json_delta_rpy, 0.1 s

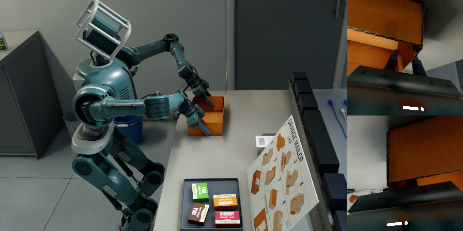R 486 -64 25, 56 -1 -83, 3 100 1, 13. L 496 160 46, 58 -3 -81, 3 100 -2, 36. Base. Camera 596 -1465 1001, -15 83 -53, 99 13 -9

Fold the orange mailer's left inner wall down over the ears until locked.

{"left": {"grip": 0.32}}
